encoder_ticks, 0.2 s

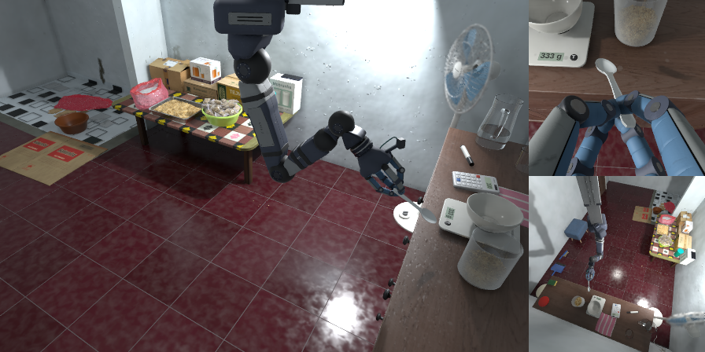R joints 26 13 136 -1 -99 136, 425 -203 560, 69 -33 -64, -72 -44 -54, 0, tips 0 -3 143, 7 0 145, -3 7 145, -9 -1 145. Torso joints 307. Base. Camera 62 -1000 1172, -2 81 -59, 100 3 2
2339,2195,3591,2039,927,3594,0,0,-3,143,7,0,145,-3,7,145,-9,-1,145,307,0,0,2048

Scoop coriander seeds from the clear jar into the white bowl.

2340,2207,3597,2044,933,3589,0,0,22,122,-26,10,119,-1,-37,95,31,0,108,307,0,0,2048
